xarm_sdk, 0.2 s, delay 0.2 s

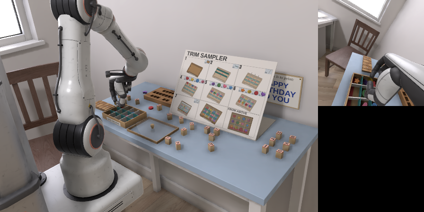R 446 334 56, -11 14 -98, 32 94 10, 4, tips 24 47 154, 26 82 157, 9 64 89, -14 60 80, -31 59 72. Base. Camera -289 -693 623, 63 64 -43, 68 -73 -8
arm.set_servo_cartesian([446.5, 333.6, 56.1, 174.1, -8.4, 161.9])
arm.set_gripper_position(28)
arm.move_thumb(24.5, 47.2, 154.4)
arm.move_index(25.7, 81.6, 157.0)
arm.move_middle(9.3, 64.3, 89.0)
arm.move_ring(-14.4, 60.2, 79.9)
arm.move_little(-30.9, 59.2, 72.4)
base.move(0.0, 0.0, 0.0)

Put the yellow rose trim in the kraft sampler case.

arm.set_servo_cartesian([404.5, 307.9, 44.3, 171.1, -15.6, 161.2])
arm.set_gripper_position(0)
arm.move_thumb(24.5, 51.6, 152.4)
arm.move_index(26.2, 77.2, 154.3)
arm.move_middle(9.3, 63.7, 89.3)
arm.move_ring(-14.8, 60.6, 79.5)
arm.move_little(-30.1, 58.9, 72.9)
base.move(0.2, 0.1, 0.0)
